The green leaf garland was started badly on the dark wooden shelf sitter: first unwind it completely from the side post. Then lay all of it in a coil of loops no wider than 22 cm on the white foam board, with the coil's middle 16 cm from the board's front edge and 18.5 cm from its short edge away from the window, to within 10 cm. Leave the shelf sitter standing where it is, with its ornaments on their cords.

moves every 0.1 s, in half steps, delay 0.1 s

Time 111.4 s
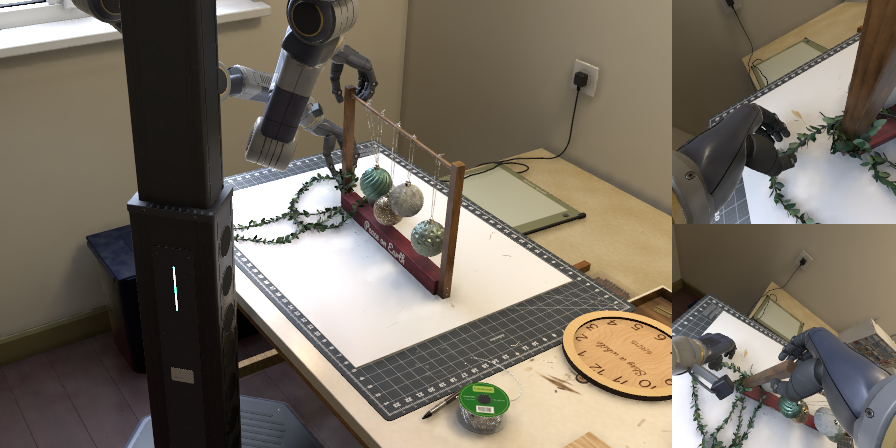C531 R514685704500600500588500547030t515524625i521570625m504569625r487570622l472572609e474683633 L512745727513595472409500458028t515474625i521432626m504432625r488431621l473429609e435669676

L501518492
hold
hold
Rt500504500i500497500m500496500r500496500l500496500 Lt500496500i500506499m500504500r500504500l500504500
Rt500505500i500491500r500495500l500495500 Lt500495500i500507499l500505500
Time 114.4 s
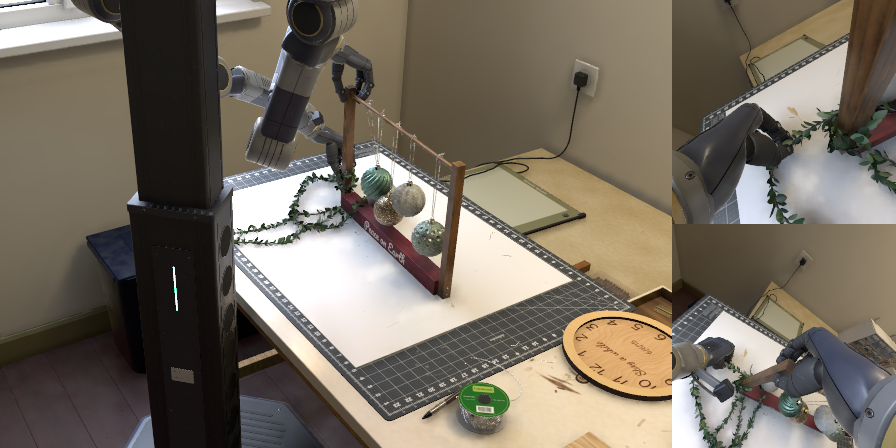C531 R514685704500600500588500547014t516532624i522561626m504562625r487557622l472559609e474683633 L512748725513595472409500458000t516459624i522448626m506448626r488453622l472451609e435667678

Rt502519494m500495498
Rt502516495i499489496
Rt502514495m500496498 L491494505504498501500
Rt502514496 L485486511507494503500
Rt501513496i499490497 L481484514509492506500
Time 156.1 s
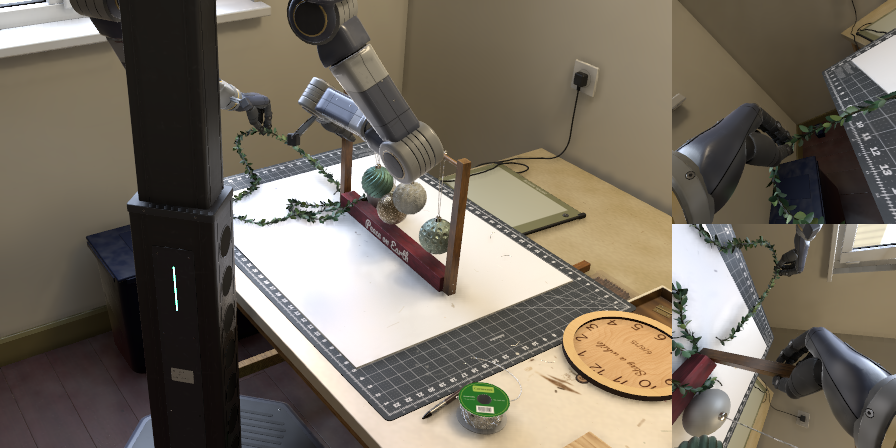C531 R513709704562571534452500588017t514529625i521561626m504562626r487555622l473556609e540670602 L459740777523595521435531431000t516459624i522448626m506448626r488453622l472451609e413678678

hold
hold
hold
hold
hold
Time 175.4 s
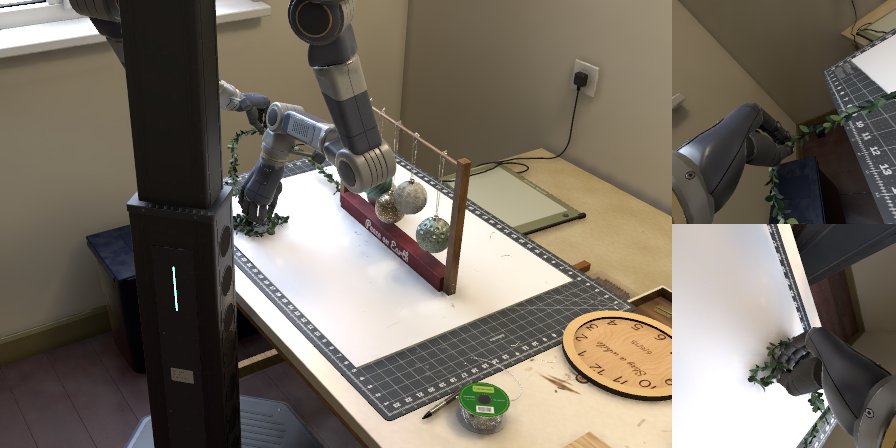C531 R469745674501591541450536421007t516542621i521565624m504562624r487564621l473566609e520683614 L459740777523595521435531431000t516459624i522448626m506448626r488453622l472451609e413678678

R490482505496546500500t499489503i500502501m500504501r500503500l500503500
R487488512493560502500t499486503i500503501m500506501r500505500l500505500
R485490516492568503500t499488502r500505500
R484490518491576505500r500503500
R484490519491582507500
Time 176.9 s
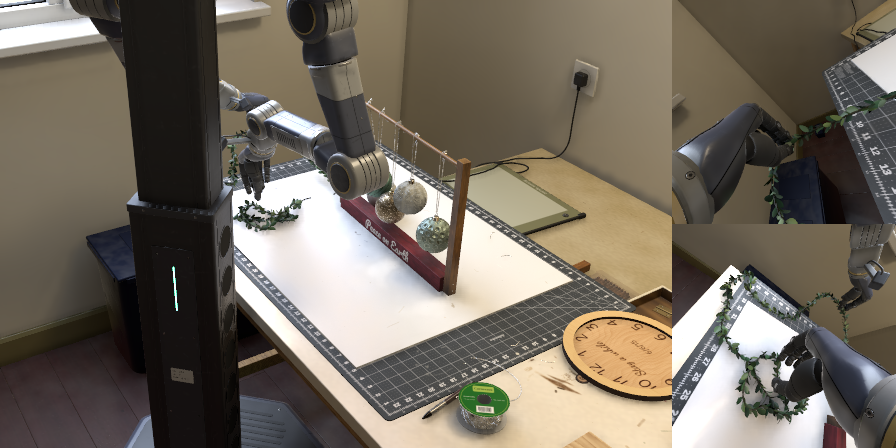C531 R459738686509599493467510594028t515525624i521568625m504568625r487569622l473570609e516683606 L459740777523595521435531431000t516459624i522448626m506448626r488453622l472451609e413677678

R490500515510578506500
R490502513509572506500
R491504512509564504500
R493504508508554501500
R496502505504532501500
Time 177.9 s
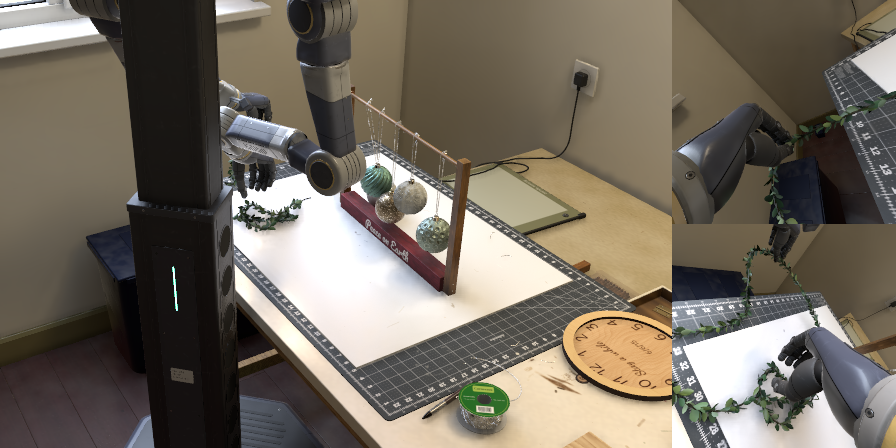C531 R456739691500600500543500590028t515525624i521568625m504568625r487569622l473570609e506686616 L459740777523595521435531431000t516459624i522448626m506448626r488453622l472451609e413677678

R559504493500556500500
R568504492500566500500
R569504493500568500500
R568504492500566500500
R561504492500560500500
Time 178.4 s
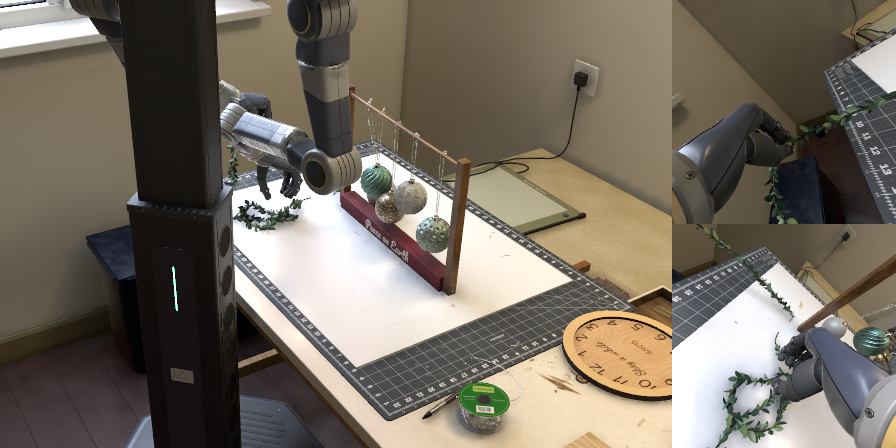C531 R474741689500600500587500550028t515525624i521568625m504568625r487569622l473570609e504687617 L459740777523595521435531431000t516459624i522448626m506448626r488453622l472451609e413677678

R550504494500550500500
R529502497498528499500
R508500497498508499500
hold
hold
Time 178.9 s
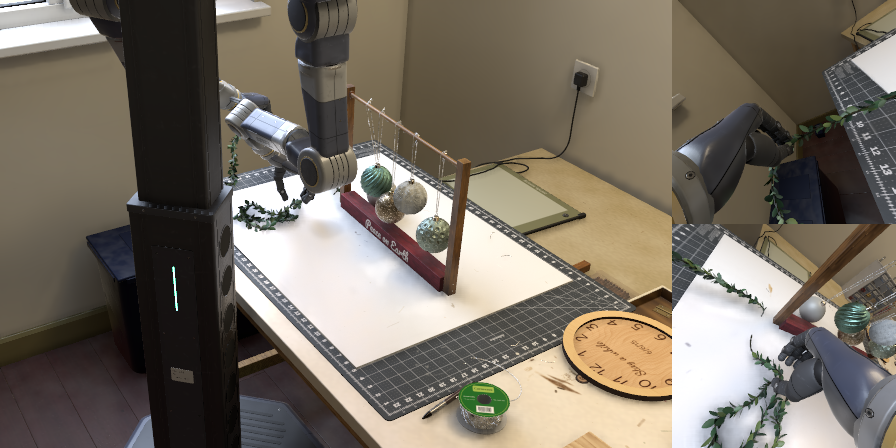C531 R483741688500600500598500522028t515525624i521568625m504568625r487569622l473570609e502687618 L459740777523595521435531431000t516459624i522448626m506448626r488453622l472451609e413677678

R502514501501504498500
R506528502500508500500i500499500
R507532503500508500500
R506528502500508500500t500504500i500497500m500496500r500496500l500496500
R503516499i500496500m500495500r500495500l500495500
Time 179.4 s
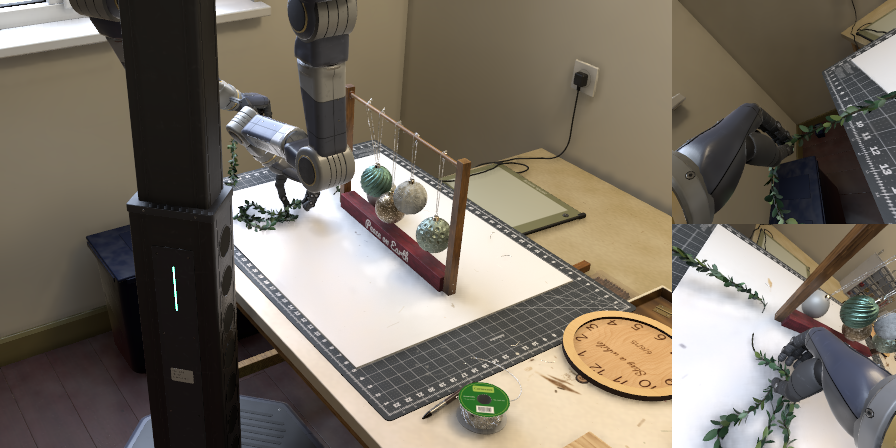C531 R484747689500600500599500517027t515525624i521568625m504568625r487569622l473570609e501687620 L459740777523595521435531431000t516459624i522448626m506448626r488453622l472451609e413677678

Rt500504500i500496500r500495500l500495500
Rt500504500i500496500m500495500r500495500l500495500
Ri500496500m500495500r500495500l500495500
Rt500503500i500495500m500495500r500495500l500495500
Rt500503500i500495500m500495500r500495500l500495500
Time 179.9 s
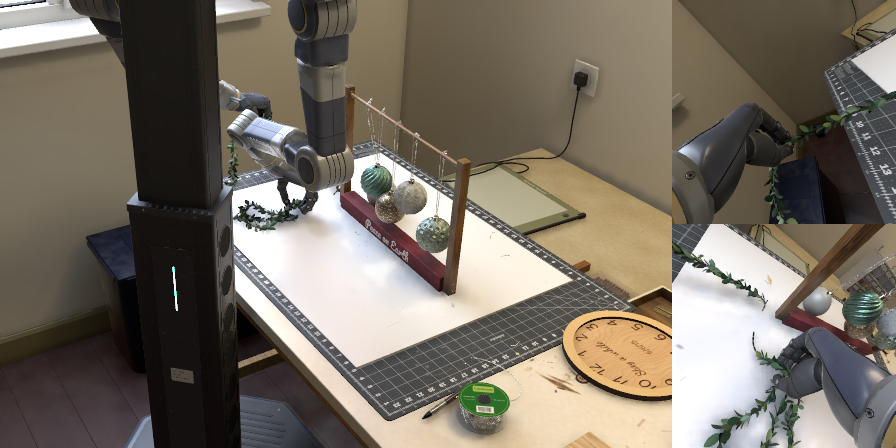C531 R485749689500600500599500516015t515531624i521562625m504561625r487562622l472563609e500687620 L459740777523595521435531431000t516459624i522448626m506448626r488453622l472451609e413677678

Rt500504500i500495500m500495500r500495500l500495500
Rt500504500i500495500m500495500r500494500l500495500
Rt500504500i500495500m500495500r500494500l500495500
Rt500504500i500495500m500495500r500494500l500495500
Rt500504500i500495500m500495500r500494500l500495500
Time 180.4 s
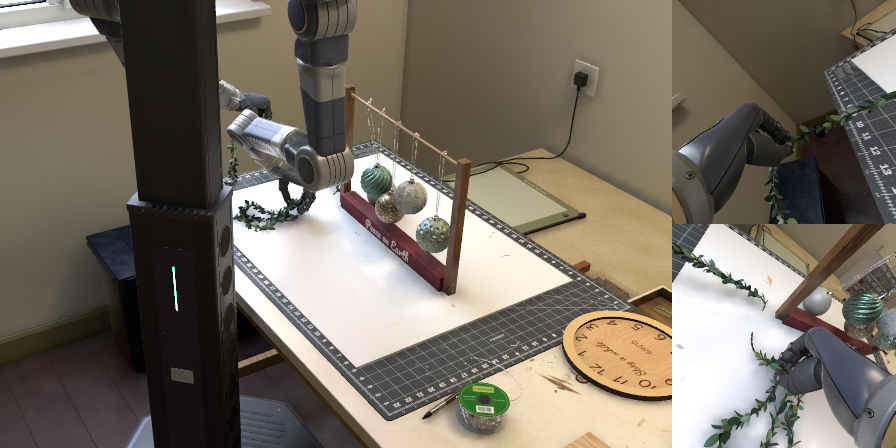C531 R485749689500600500599500516003t515536624i521555626m504553625r487553622l472555609e500687620 L459740777523595521435531431000t516459624i522448626m506448626r488453622l472451609e413677678

Rt500504500i500494499m500495500l500495500
Rt500505500i500494499m500496500
Rt500506500
Rt501509497i499493498m500498499
Rt503526489i498484493m501494496
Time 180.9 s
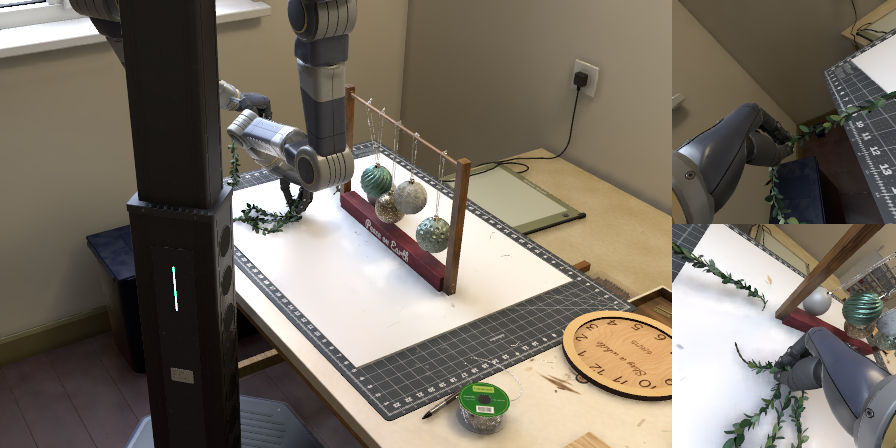C531 R485749689500600500599500516000t515537626i521552626m504547626r487547622l472549609e500687620 L459740777523595521435531431000t516459624i522448626m506448626r488453622l472451609e413677678

Rt505538479i497477489m501490494
Rt505540477i497475488m501490494
hold
hold
hold
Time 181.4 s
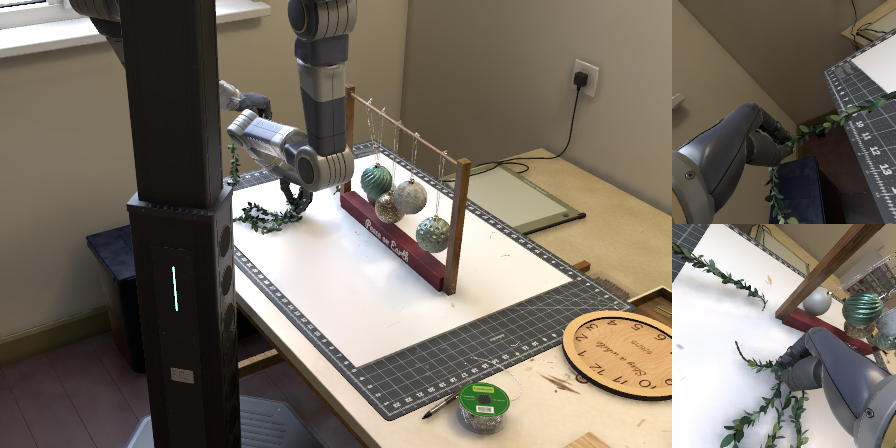C531 R485749689500600500599500516000t516543624i522550626m505542623r487547622l472549609e500687620 L459740777523595521435531431000t516459624i522448626m506448626r488453622l472451609e413677678

hold
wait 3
R501500498500496500500
R500496494500468500500
R501492487502438501500
R502492484502428501500e557486438
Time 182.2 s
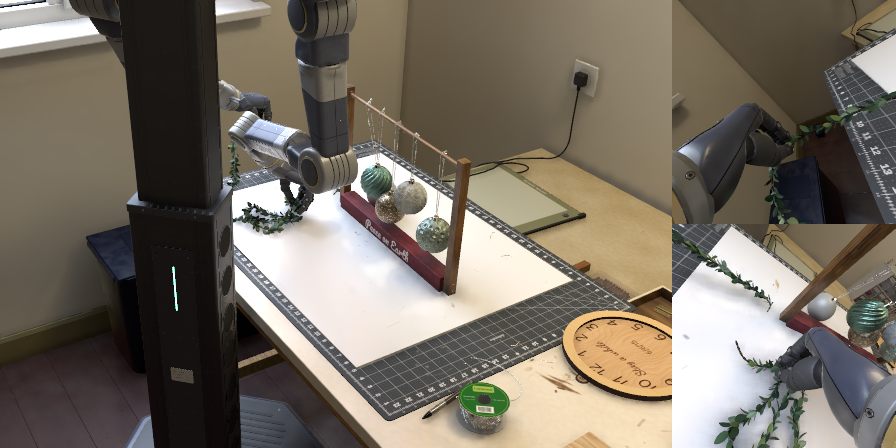C531 R485748689500600500595500532000t516543624i522550626m505542623r487547622l472549609e502687618 L459740777523595520435531431000t516459624i522448626m506448626r488453622l472451609e413677678

R502492484500426500500e561482443
R501492486496424505500e558476446
R501494486490426509500
R501496487488426508500
R501496487486426507500
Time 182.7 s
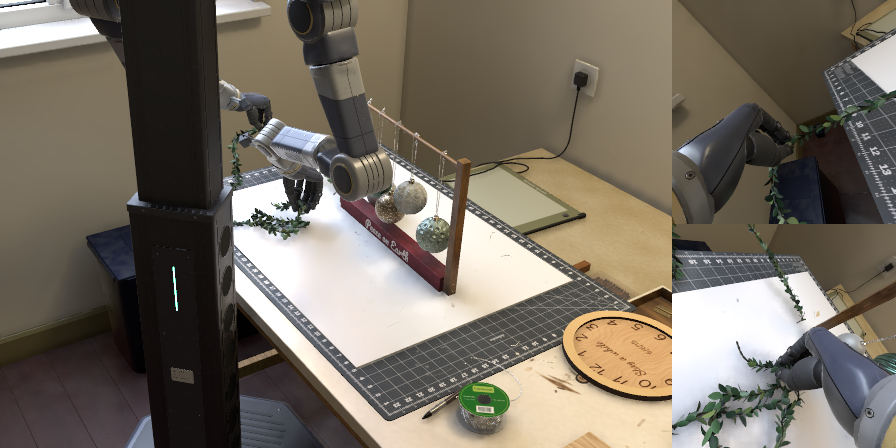C531 R485746684497600494550507586000t516543624i522550626m505542623r487547622l472549609e517681602 L459740777523595521435531431000t516459624i522448626m506448626r488453622l472451609e413678678

R501498487485426505500e542482491
R501500487486424503500e544486509
R499500487485424500500e539490520
R497502486486426497500e536492529
R496504483491426496500e543488532
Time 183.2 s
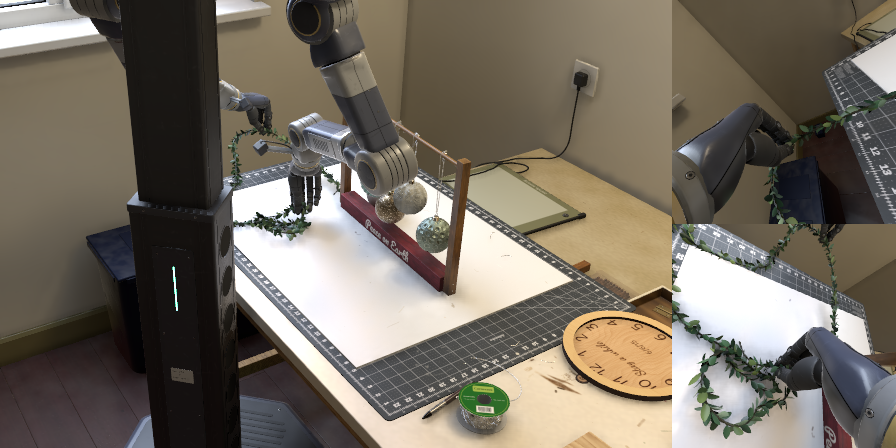C531 R486746681504598479482522596000t516543624i522550626m505541622r487547622l472549609e529677600 L459740777523595521435531431000t516459624i522448626m506448626r488453622l472451609e413678678

R497504481496424499500
R498504482500424500500
R500504483500430500500
R500502489500458500500e523490522
R500500496500486500500e503498503
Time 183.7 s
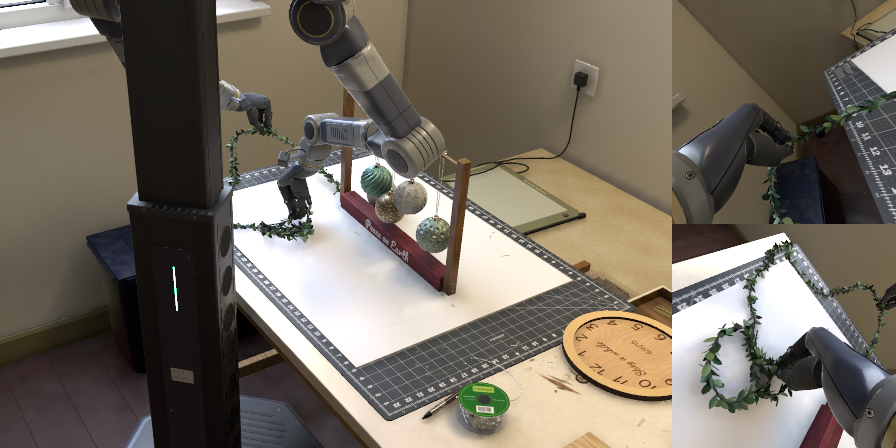C531 R486747677519597484426525563000t516543624i522550626m505541622r487547622l472549609e542672610 L459740777523595521435531431000t516459624i522448626m506448626r488453622l472451609e413678678

R497500497
hold
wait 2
Rt504532482i497479490m500498499r500501500l500502500
Rt501514493i499495498m499509502r500508500l499506500
Rt499492500i500511500m499520503r499517500l499516501
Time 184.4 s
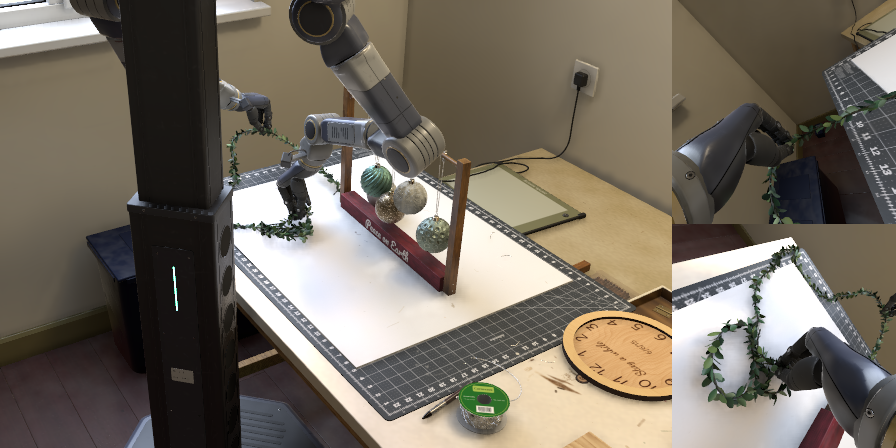C531 R486748677519597485425525561000t516543624i522550626m505541622r487547622l472549609e542672611 L459740777523595521435531431000t516459624i522448626m506448626r488453622l472451609e413677678

Rt499483501i500512499m499524503r500515500l500519500
Rt499480501i499517499r501508499l501513500
Rt499487501i499512500m500510501r501507500l501507499
Rt500496500i500506500r500505500
hold
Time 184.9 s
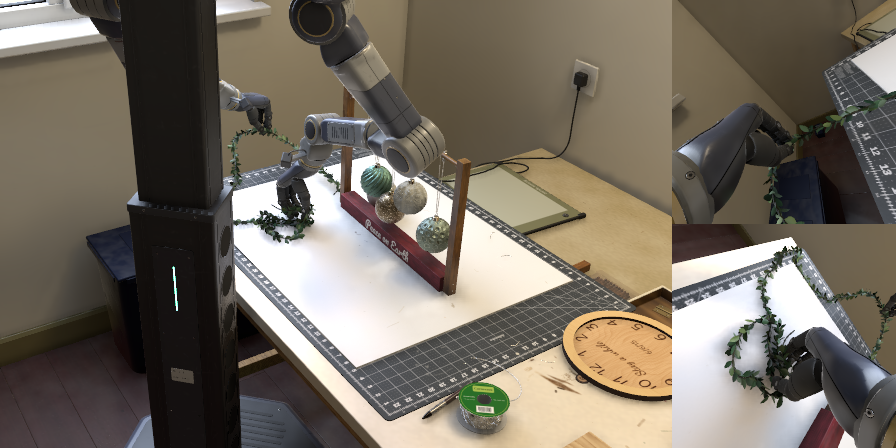C531 R486748677519597485425525561025t515526624i521567625m504566625r488564621l472568609e542672611 L459740777523595521435531431000t516459624i522448626m506448626r488453622l472451609e413677678

Ri500499500
hold
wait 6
R499496497 L499494497
R499484497e500486500 L499484497e506484502
R499470497e500470500 L499470497e507466505
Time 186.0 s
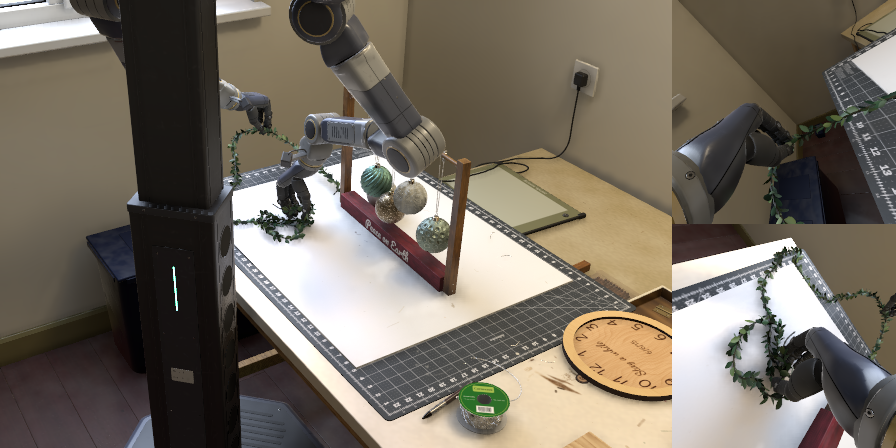C531 R486747677519597485425525561026t515526624i521567625m504567625r487568622l472570609e542671611 L459740777523595521435531431000t516459624i522448626m506448626r488453622l472451609e413678678

R498458499e500460500 L499456497e503456503
R498450499e502456501 L499448497e500458500
R498446499e502456501 L498446499e500458500
R499454497e500458500 L499454497e501458503
R501458498e500460500 L499458497e501458503
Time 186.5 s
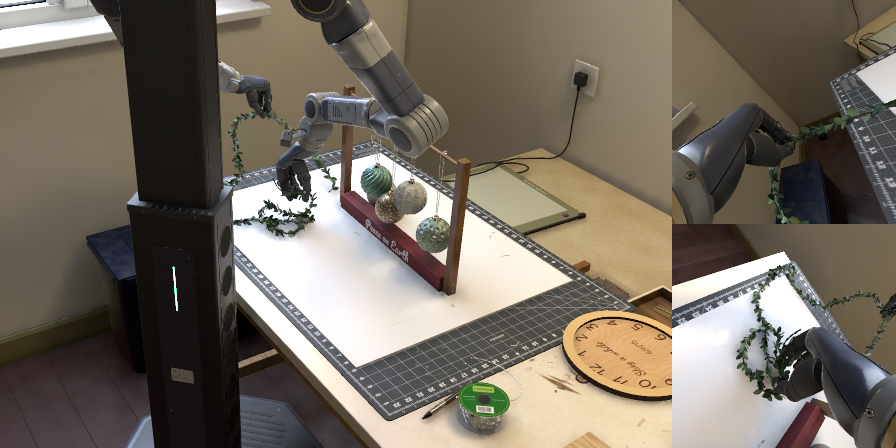C531 R486734677519597485425524561026t515526624i521567625m504567625r487568622l472570609e542661611 L459727777523595521435531431000t516459624i522448626m506448626r488453622l472451609e413667678

R500462500e500460500 L499460497e500458504
R498458499e499460502 L498458499e500458504
R496458499e500460500 L498458499e500458504
R499460497e500460500 L499458497e501458503
R499470497e497462501 L499466497e500456506
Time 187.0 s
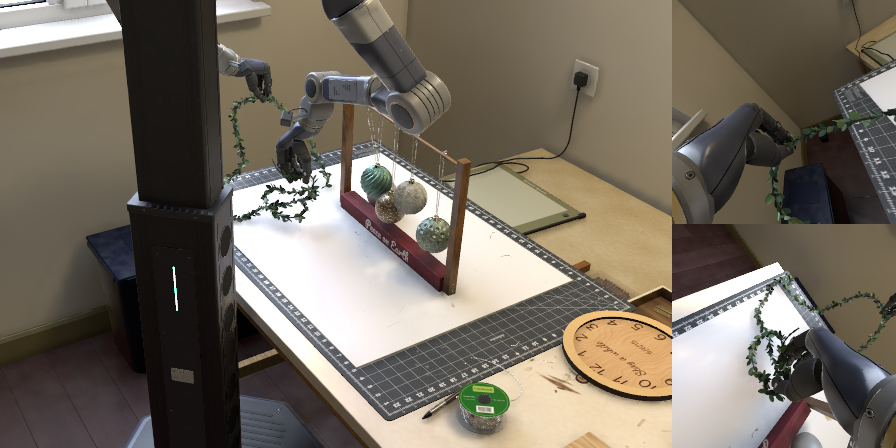C531 R486723677519597485425524561026t515526624i521567625m504567625r487568622l472570609e542649611 L459715777523595521435531431000t516459624i522448626m506448626r488453622l472451609e413656678

R499482497e497472501 L499482497e501466509
hold
L498498499
hold
hold
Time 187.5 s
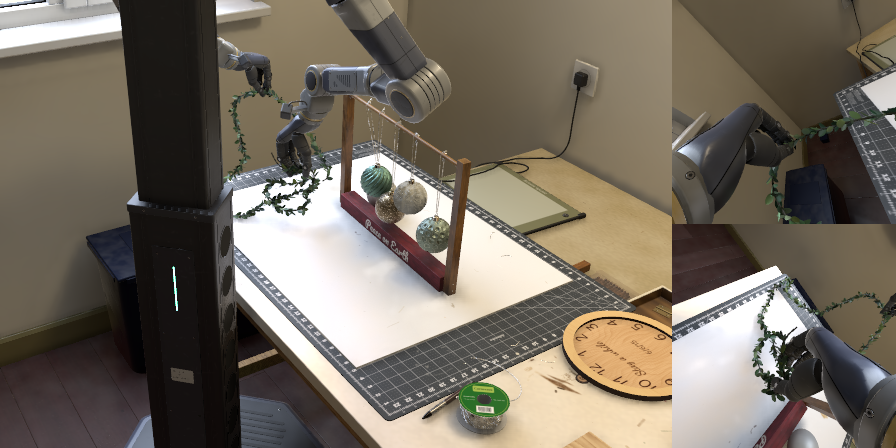C531 R486720677519597485425525561026t515526624i521567625m504567625r487568622l472570609e542644611 L459712777523595521435531431000t516459624i522448626m506448626r488453622l472451609e413649678

hold
hold
hold
hold
hold
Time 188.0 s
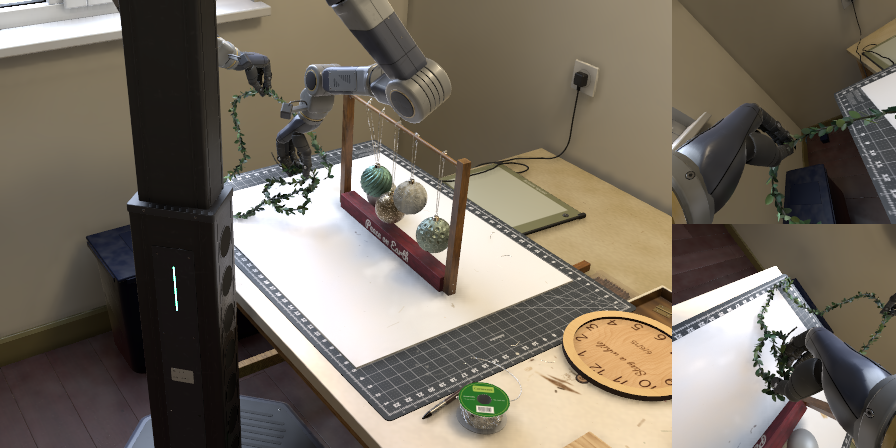C531 R486720677519597485425525561026t515526624i521567625m504567625r487568622l472570609e542644611 L459712777523595521435531431000t516459624i522448626m506448626r488453622l472451609e413649678

hold
hold
hold
hold
hold
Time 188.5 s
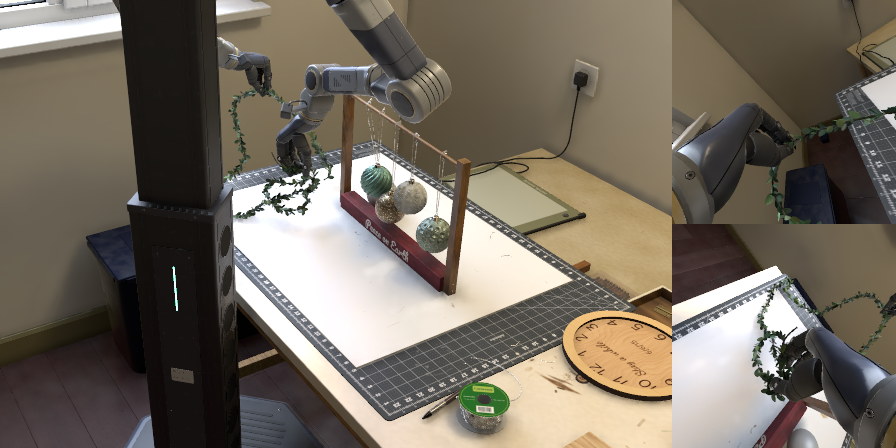C531 R486720677519597485425525561026t515526624i521567625m504567625r487568622l472570609e542644611 L459712777523595521435531431000t516459624i522448626m506448626r488453622l472451609e413649678

hold
hold
hold
hold
hold
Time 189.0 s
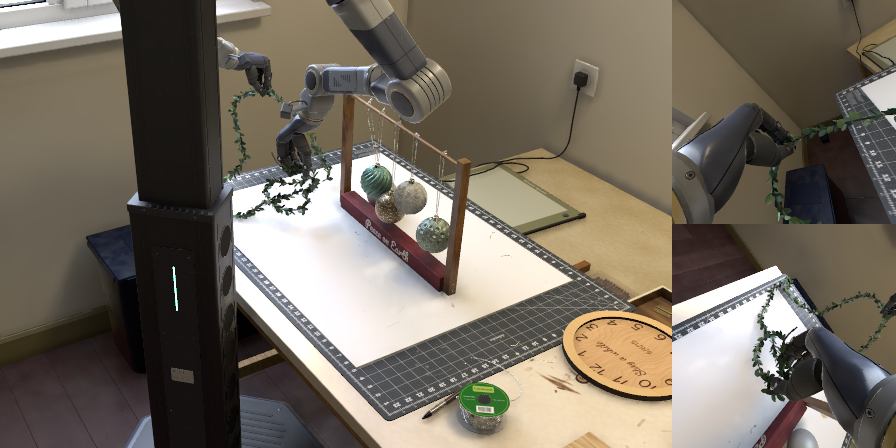C531 R486720677519597485425525561026t515526624i521567625m504567625r487568622l472570609e542644611 L459712777523595521435531431000t516459624i522448626m506448626r488453622l472451609e413649678

hold
R496514499504514506500l500501500
R494530498509530510500t500497500i500503500m500503500r500503500l500503500
R494540498513538511500
R493546497516544513500t500496500i500504500m500505500r500505500l500504500
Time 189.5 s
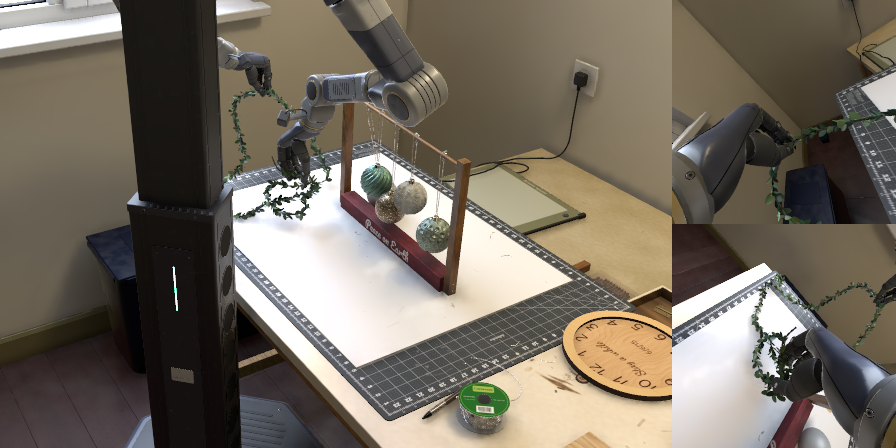C531 R485724677512598487434518573029t515525624i521569625m504569625r487569622l472571609e540644607 L459712777523595521435531431000t516459624i522448626m506448626r488453622l472451609e413649678

R491550496519548512500t500489500i500511500m500511500r500511500l500511500
R491550496518548509500e425516445
R491544496517542507500e425514455
R491536496515534506500e424512464
R493532497513530505500e416510467
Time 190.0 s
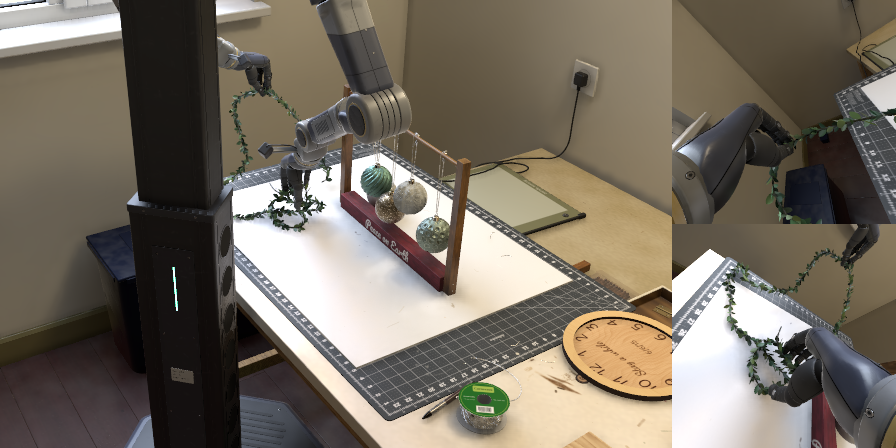C531 R482738677500600501469499595051t515514624i521580625m504580625r487581622l472582609e523647592 L459712777523595521435531431000t516459624i522448626m506448626r488453622l472451609e413649678

R494528498512526503500e413508474
R497522497510522502500e411504480
R497520497508520501500e408500487
R496514499504514500500e437500497
Re477500499
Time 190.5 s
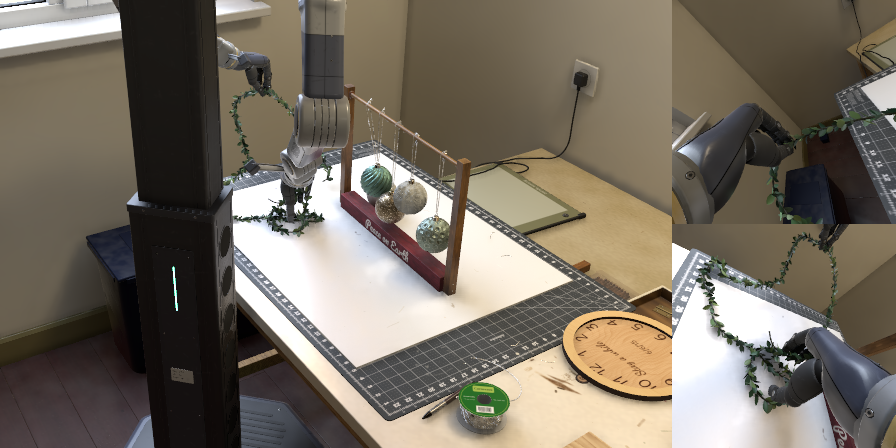C531 R481744677499599510491490599052t515513624i521580625m504580625r487581622l472583609e499649586 L459712777523595521435531431000t516459624i522448626m506448626r488453622l472451609e413649679

hold
R503498499
R500482500498500499500
R492462503494500500500t500503500i500497500m500497500r500497500l500497500
R471460502492498499500t500511500i500489500m500489500r500489500l500489500
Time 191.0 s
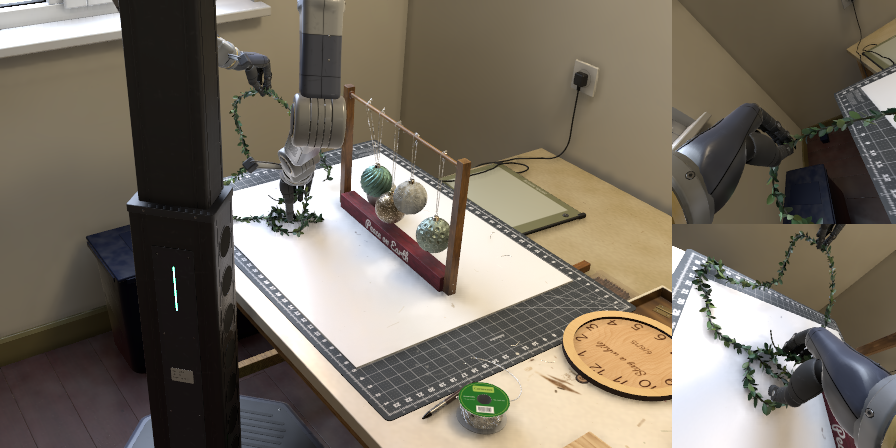C531 R480742677499600509492491599052t515513624i521580625m504580625r487581622l472583609e497649585 L459712777523595521435531431000t516459624i522448626m506448626r488453622l472451609e413649679

R453470499492496499500t500508500i500496500m500498500r500494500l500494500
R436486494492496499500t500501500m500498500r500499500l500499500
R422498491494496500500t500503500i500496500m500496500r500497500l500497500
R429504489494496500500i500495500m500495500e484510518
R445504491496496499500m500495500e497510518
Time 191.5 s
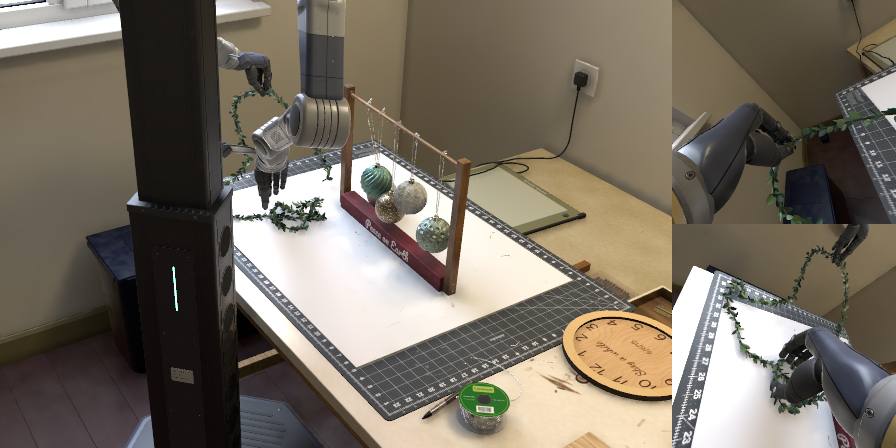C531 R465737676500600502488498599037t515521624i521573625m504573626r487573622l472575609e498649586 L459712777523595521435531431000t516459624i522448626m506448626r488453622l472451609e413649678

R469500496498496499500t500507499i500497499m500497499e498506510
R491500496t502520495i500490498m500494498e499502504
Rt500501500i500499500m500499500
Rt500495501i500502501m500501501
hold
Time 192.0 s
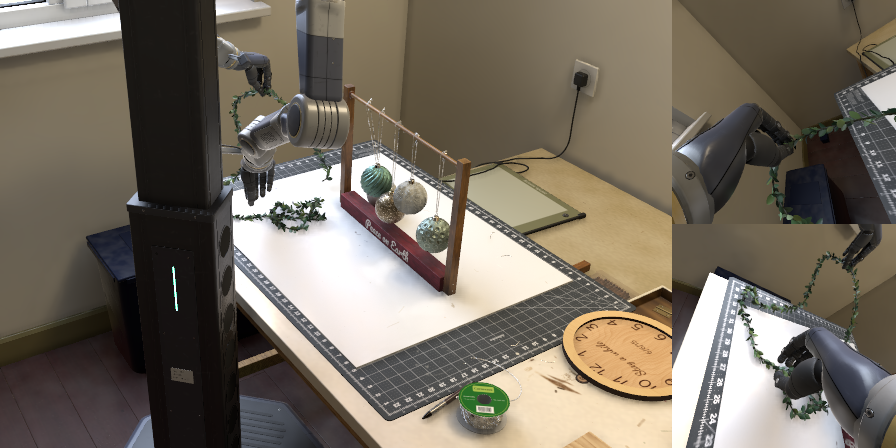C531 R459737675500600500486500599019t516532623i521565624m504567625r487570622l472572609e497651588 L459712777523595521435531431000t516459624i522448626m506448626r488453622l472451609e413649678

hold
hold
R507514509500488500500t500501500i500499500m500499500r500498500l500499500
R515528521500476500500t500506499i500496499m500497499
R517532528500472500500t500502500i500498500m500499500
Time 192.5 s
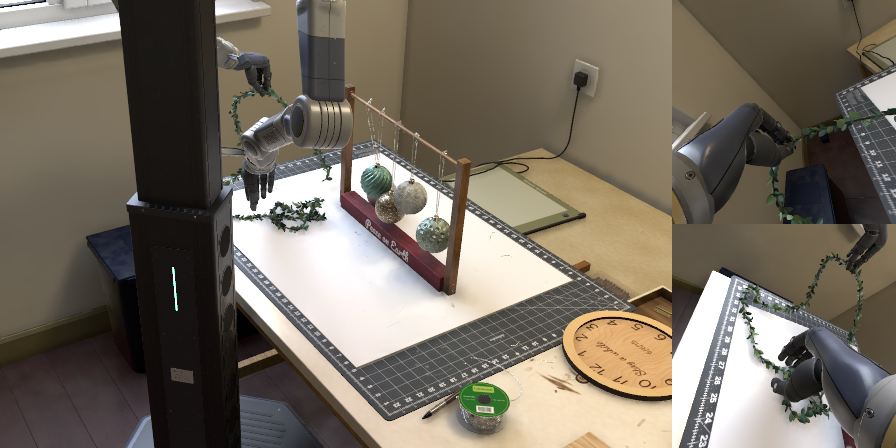C531 R460740677500600500480500598028t515525624i521568625m504568626r487569622l472571609e499651590 L459712777523595521435531431000t516459624i522448626m506448626r488453622l472451609e413649678

R517532528500472500500t500500501i501500500
R513528522502476501500i500502501
R509526514502484501500t500499500i500501500
R506526507500490500500
R505524504500494500500
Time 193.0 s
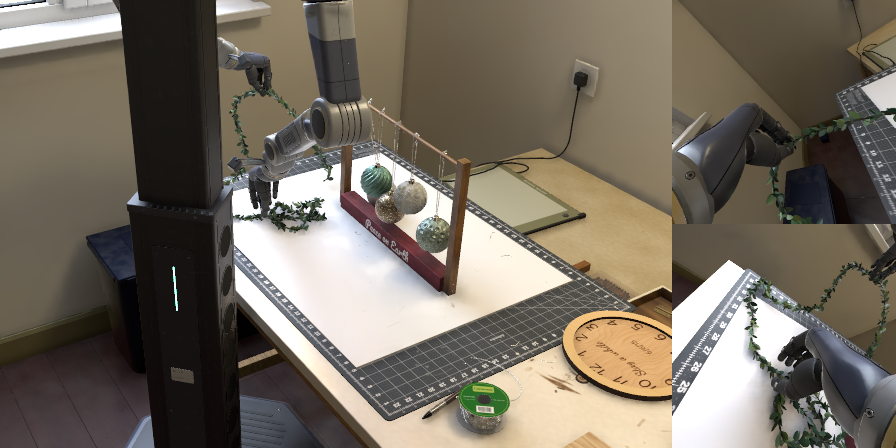C531 R464748683500600500460500592026t515526624i521568625m504568626r487568622l472571609e507655601 L459712777523595521435531431000t516459624i522448626m506448626r488453622l472451609e413649678

R502514501
R500504500
hold
Rt500503500i500496500m500495500r500495500l500495500
Rt500504500
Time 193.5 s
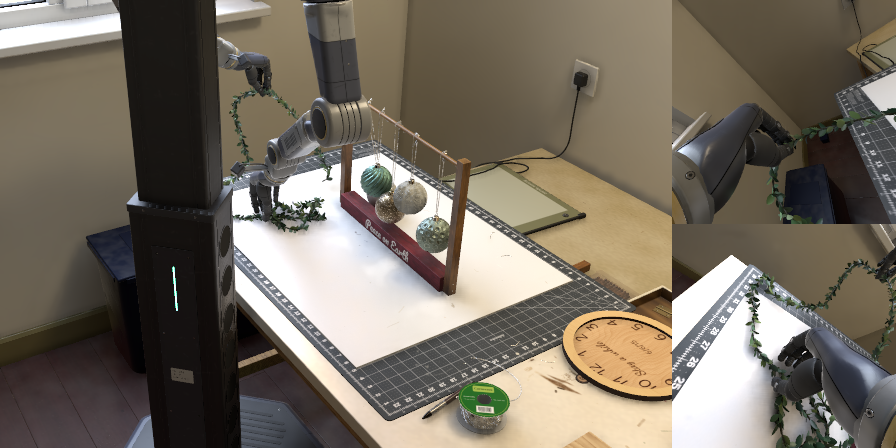C531 R465751684500600500458500591026t515526624i521568625m504567626r487568622l472571609e507656604 L459712777523595521435531431000t516459624i522448626m506448626r488453622l472451609e413649678

Ri500496500m500494499r500495500l501495500
Rt500503500i500495500m500494499r500495500l501494500
Rt500503500m500495500r500495500l500495500
Rt500503500i500495500m500496500r500494500l500495500
Rt500503500i500495500m500496500r500494500l500495500
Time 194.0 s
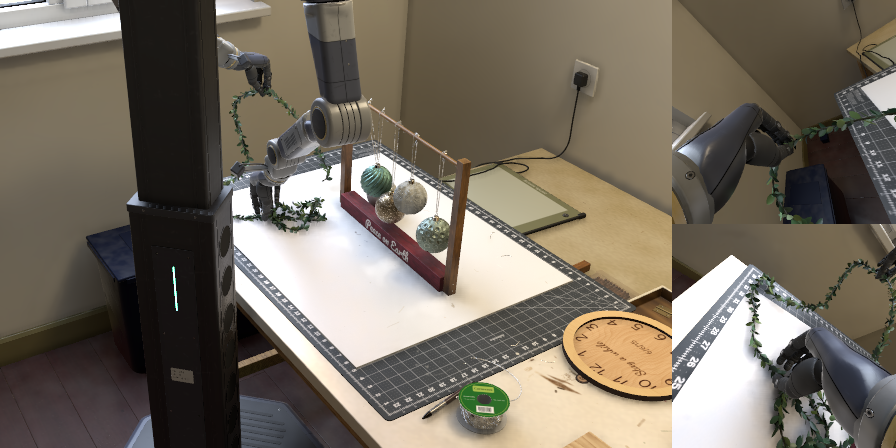C531 R465751684500600500458500591014t515531624i521561625m504559625r487561622l473563609e507656604 L459712777523595521435531431000t516459624i522448626m506448626r488453622l472451609e413649678

Rt499504500i500495500m500495500r500494500l500495500
Ri500495500r500494500l500495500
Rt500504500i500495500m500495500r500494500l500495500
Rt500505500i500494500m500495500r500494499l500495500
Ri500494499m500495500r500495499l500494500
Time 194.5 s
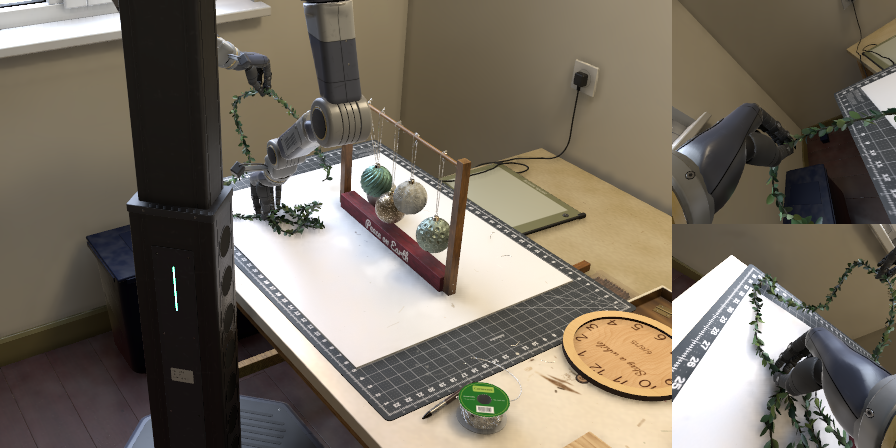C531 R465751684500600500458500591003t515535625i521554626m504552625r487551622l472555609e507656604 L459712777523595521435531431000t516459624i522448626m506448626r488453622l472451609e413649678

Rt500507500i500493498m500495500l500495500
Rt500508499
Rt500508498m501498499
Rt501517494i499491497m501495497
Rt502524491i498487495m501493496
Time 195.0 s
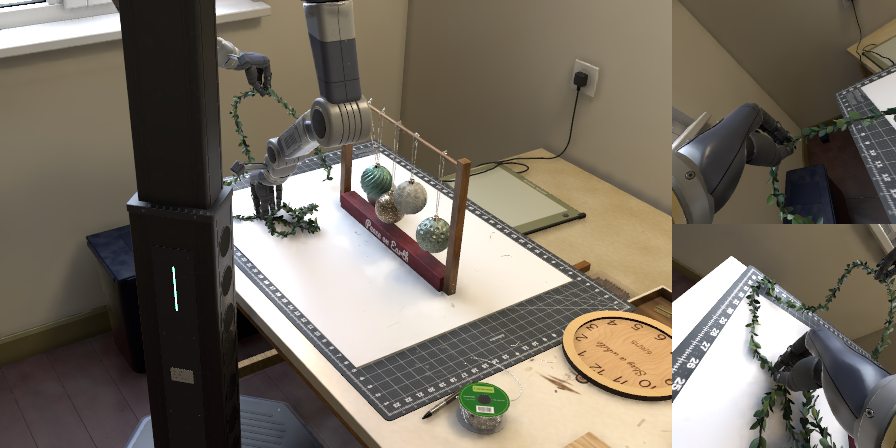C531 R464751684500600500458500591000t515536626i522551626m504549626r487548622l472549609e507656604 L459712777523595521435531431000t516459624i522448626m506448626r488453622l472451609e413649678

Rt502525490m501492496
Ri498488495
hold
hold
hold
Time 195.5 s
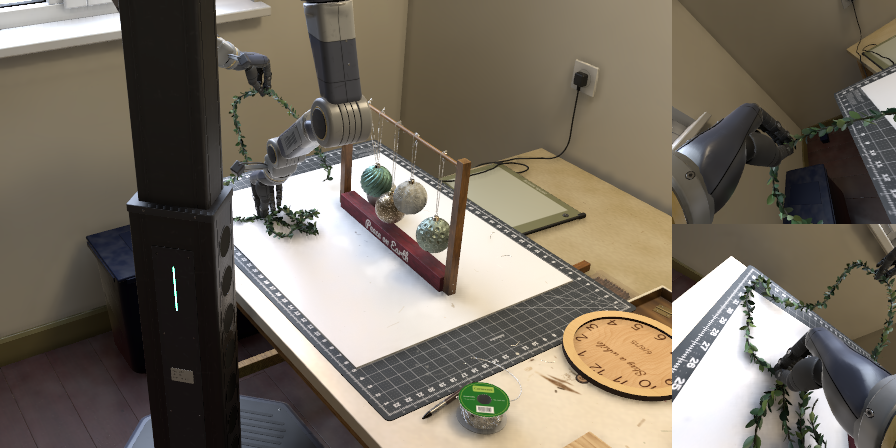C531 R464750684500600500458500591000t514541624i521546624m505548626r487548621l472549609e507656604 L459712777523595521435531431000t516459624i522448626m506448626r488453622l472451609e413649678

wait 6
Rt503517493i499493497m500495497r500501500l500502500
Rt503506497i500505501m499504499r500508501l499506500
R501502498t502493500i500513501m499511499r500516501l500512500
Rt502488501i501513501m500511499r500512500l500515500
Rt502487501i501518500m500513500r501508499
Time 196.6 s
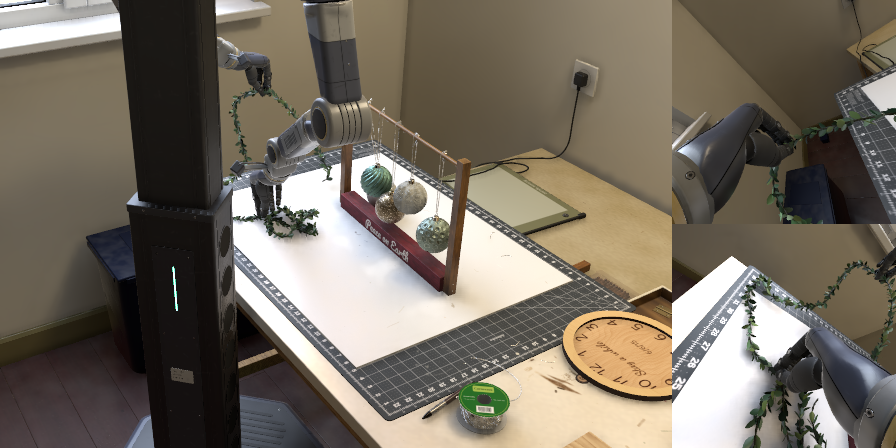C531 R464750684500600500458500591000t513541624i521547625m504550625r487552622l472552609e507656604 L459712777523595521435531431000t516459624i522448626m506448626r488453622l472451609e413649678

R497502501t501492501i500516500m500508501r500505500l500507500
R498502499t500498500i499507500r500504500
R499504497i499500500
R499504497
hold
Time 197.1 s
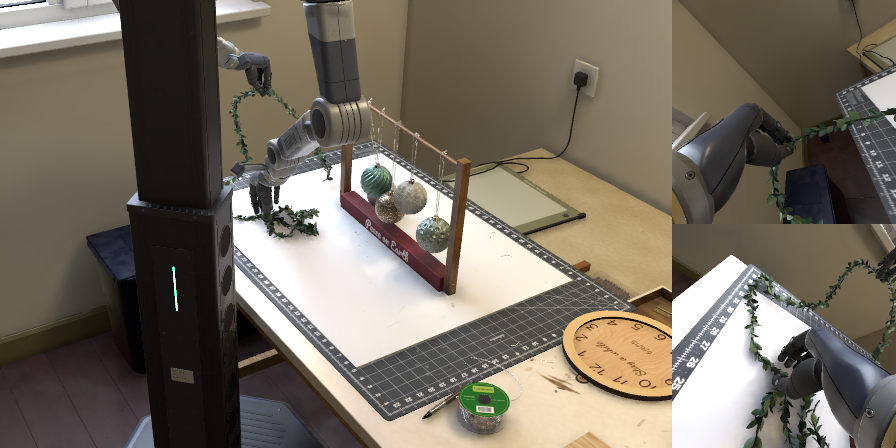C531 R464751684500600500458500591021t515529624i521566625m504564625r487565622l472566609e507656604 L459712777523595521435531431000t516459624i522448626m506448626r488453622l472451609e413649678

hold
Rt500505500i500497500m500495500r500496500l500495500
Rt500506500i500496500r500495500l500494500
Rm500494500r500495500l501494500
Rt500507499i500496500m500494499r500495500l501494500
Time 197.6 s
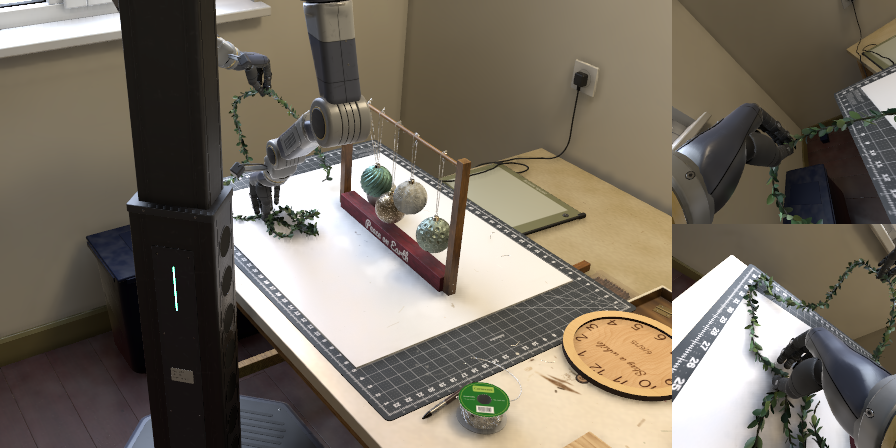C531 R464751684500600500458500591017t515530625i521562625m504561626r487562622l472563609e507656605 L459712777523595521435531431000t516459624i522448626m506448626r488453622l472451609e413649678

Rt500507499i500496500m500494499r500495500l500494500
Ri500496501m500495500r500495500l500494500
Rt500505500i500496500m500496500r500495500l500495500
Rt500505500i500495500m500496500r500495500l500494500
Rt500506500i500494500m500495500r500495500l500495500
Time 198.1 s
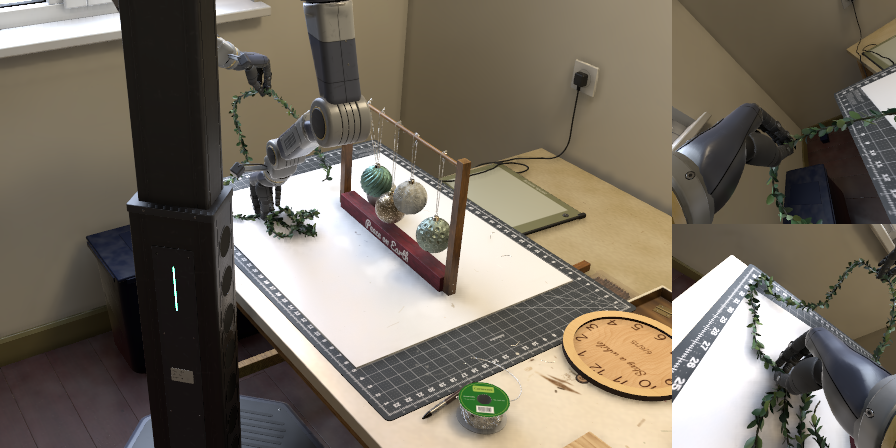C531 R464751684500600500458500591004t515536625i521557626m504553625r487555622l472554610e507656605 L459712777523595521435531431000t516459624i522448626m506448626r488453622l472451609e413649678

Rt500507500i500494500m500494500r500494500
Rt501503499i500493498
Rt501509497m500497498
Rt501515495i500493497m500496497
Rt502520494i499491497m501495497
